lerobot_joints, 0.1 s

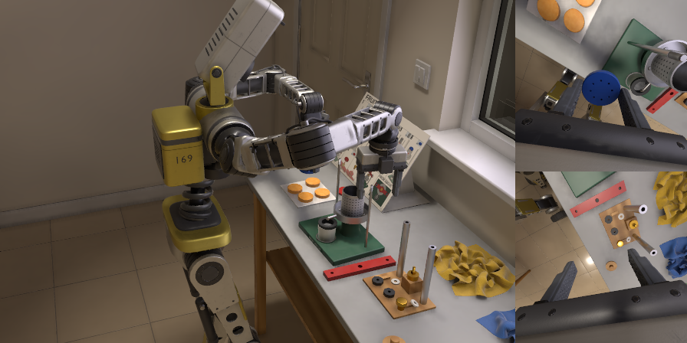R joints -20 119 27 113 -63 83 -46, 370 -335 322, 0 0 -100, 98 -18 0, 80. L joints 85 25 -84 116 -93 96 113, 344 42 213, 0 0 -100, 37 -93 0, 57. Torso joints 466. Base. Camera -305 -1435 1074, 27 83 -48, 95 -31 -1
{"right_j1.pos": -20.2, "right_j2.pos": 119.3, "right_j3.pos": 26.8, "right_j4.pos": 113.1, "right_j5.pos": -63.4, "right_j6.pos": 82.7, "right_j7.pos": -46.1, "right_grip.pos": 73, "left_j1.pos": 84.5, "left_j2.pos": 24.7, "left_j3.pos": -84.0, "left_j4.pos": 115.9, "left_j5.pos": -92.9, "left_j6.pos": 95.7, "left_j7.pos": 112.5, "left_grip.pos": 52, "t1.pos": 465.7, "forward.pos": 0.0, "left.pos": 0.0, "turn_left.pos": 0.0}

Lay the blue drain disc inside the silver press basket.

{"right_j1.pos": -20.2, "right_j2.pos": 119.3, "right_j3.pos": 26.8, "right_j4.pos": 113.1, "right_j5.pos": -63.3, "right_j6.pos": 82.8, "right_j7.pos": -46.2, "right_grip.pos": 73, "left_j1.pos": 86.9, "left_j2.pos": 16.2, "left_j3.pos": -82.9, "left_j4.pos": 104.3, "left_j5.pos": -91.4, "left_j6.pos": 96.9, "left_j7.pos": 105.6, "left_grip.pos": 48, "t1.pos": 465.8, "forward.pos": 0.0, "left.pos": 0.0, "turn_left.pos": 0.0}
